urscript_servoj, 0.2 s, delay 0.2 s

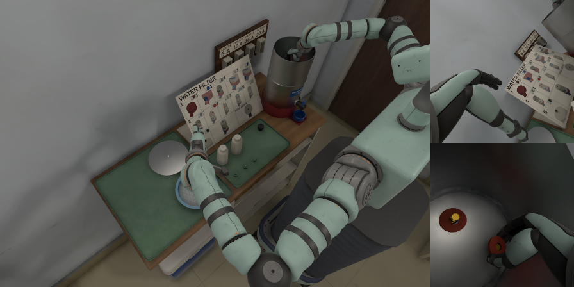R joints 78 65 -76 97 95 -86 85, 528 -258 1027, -25 -4 -97, 96 -14 -25, 32, tips 13 16 104, 18 61 105, 3 61 106. L joints -25 91 24 111 143 -33 -39, 429 391 1135, 40 -29 -87, -71 50 -49, 81, tips 13 11 103, 18 -89 104, 4 -89 105. Torso joints 324. Base. Camera 31 680 1870, 41 -37 -83, -67 -75 0
servoj([1.3583, 1.1311, -1.3299, 1.6945, 1.6497, -1.4946, 1.4850]) # right
rq_move(153) # right
set_thumb([0.013, 0.016, 0.104]) # right
set_index([0.018, 0.061, 0.105]) # right
set_middle([0.003, 0.061, 0.106]) # right
servoj([-0.4301, 1.5802, 0.4196, 1.9391, 2.4951, -0.5809, -0.6829]) # left
rq_move(0) # left
set_thumb([0.013, 0.011, 0.103]) # left
set_index([0.018, -0.089, 0.104]) # left
set_middle([0.004, -0.089, 0.105]) # left
set_torso([0.324])
set_base([0.000, 0.000, 0.0000])

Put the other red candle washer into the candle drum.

servoj([1.3528, 1.1292, -1.3310, 1.6953, 1.6421, -1.4899, 1.4863]) # right
rq_move(201) # right
set_thumb([0.013, 0.025, 0.103]) # right
set_index([0.017, 0.056, 0.104]) # right
set_middle([0.004, 0.057, 0.105]) # right
set_middle([0.003, -0.089, 0.106]) # left
